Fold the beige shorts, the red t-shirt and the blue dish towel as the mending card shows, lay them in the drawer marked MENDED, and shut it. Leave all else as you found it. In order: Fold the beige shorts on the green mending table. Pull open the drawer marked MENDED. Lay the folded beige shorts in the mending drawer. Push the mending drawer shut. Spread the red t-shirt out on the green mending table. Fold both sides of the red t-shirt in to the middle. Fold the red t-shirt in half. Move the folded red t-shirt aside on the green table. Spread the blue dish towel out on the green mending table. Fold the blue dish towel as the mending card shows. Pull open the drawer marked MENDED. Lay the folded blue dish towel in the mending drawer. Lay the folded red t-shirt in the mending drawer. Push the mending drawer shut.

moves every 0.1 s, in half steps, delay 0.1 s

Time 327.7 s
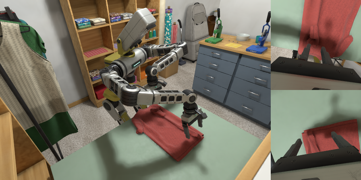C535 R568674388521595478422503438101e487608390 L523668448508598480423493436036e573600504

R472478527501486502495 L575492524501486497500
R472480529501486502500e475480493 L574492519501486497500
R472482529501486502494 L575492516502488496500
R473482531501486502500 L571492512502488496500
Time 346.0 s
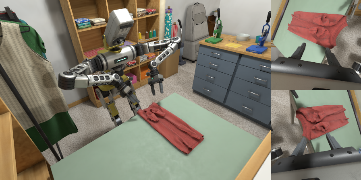C535 R492668449564573475540441430068e402602423 L528668469508571430440559554068e575606553

R491500478485476496500e441530506 L466502509498532483500
R495502486491486498500 L478500506498520489500
R500500497497496498503 L493500502500506497503
R502500501 L500500500500500500500
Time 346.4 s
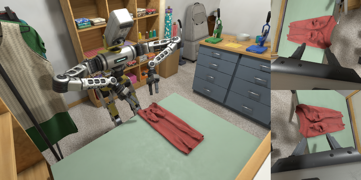C535 R490668446568570478546436439068e395606423 L523668471503570429454564561068e575606552

R500500500500500500500
hold
R500500500
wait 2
R508530499500500500497 L497530490e500516480
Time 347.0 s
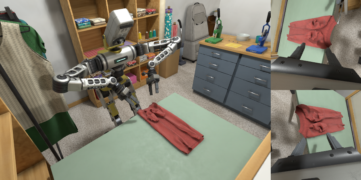C535 R490668446568570478546436439071e394606423 L523669471503570429454564561071e575606552

R516560499e526556489 L494558481500500500497
R518570499e524566491 L493570480e501560466
R514562498 L493562482e501566478
R511554498 L494554488
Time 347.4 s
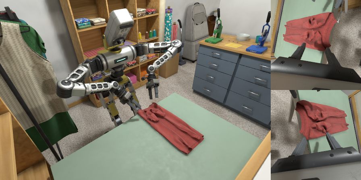C535 R494680445568570478546436439068e400617421 L522680467503570429454564561068e575616545

R508548499e503548500 L497546490
R504538501e496548505 L498538496e497542498
R500532500e483558510 L497532498e496576525
R502528501e472572517 L496528499499502502500e493606550
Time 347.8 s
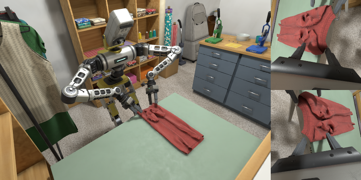C535 R495689445568570478546436439068e400625422 L521688465503570429454564561068e574623544

R500526500e468574523 L502526501e484608558
R498520499e473560522 L503520502500500500497e479590552
R498514499e480542520 L503516502e477570538
Re489522512 L502508501e484540521
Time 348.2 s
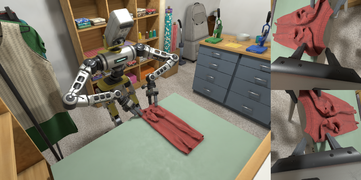C535 R495694445568570478546436439068e394641427 L521694466502570429454564562065e570647556

hold
R500502500500500500497
hold
hold
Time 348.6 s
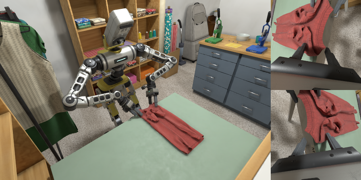C535 R495695445568570477546435439067e394642427 L522695466503570429454564561065e569649557

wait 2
R495502506503500502503 L495502506502500501504
R490502513505500504506 L490504513503500502506
R489504514505500504500 L489502514505500504500
R489502514505500504500 L489502514505498504500
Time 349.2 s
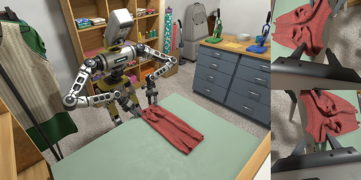C535 R494695446567571478547437438071e393642427 L521695467502570429454564562071e569649558

R489502514505500504500 L489502514505498504500
R489502514505500504504 L488502513505500504505
R488504516 L489504514505500504500
R489502514503500502500 L490502513503500502500
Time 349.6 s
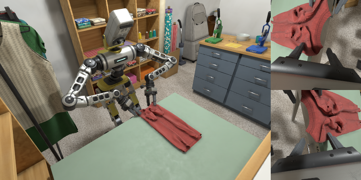C535 R492695449566573480548439436076e393642427 L518695470501573431452561563076e569649558

L493502510
R498502503
R499502502502500501500
hold
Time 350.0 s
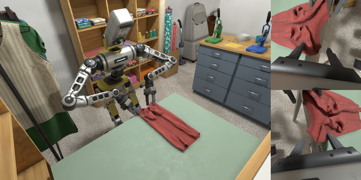C535 R490695451565573481548440436076e392642428 L517695472500573432451559564077e569649559

hold
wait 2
R504500495502500501489 L504498495502500501489
R506496492502500501478 L506494492502500501477
R506498492 L506496492
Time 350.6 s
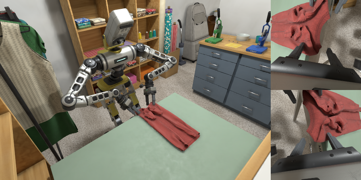C535 R491694451566573481548440436066e392642428 L517694471500573432451560564067e569649558

R506500492500500503488 L506500492504500501489
R507498490 L507498490
R506500492503500502490 L506500492502500501490
R507498490503500502490 L506496492502500501490
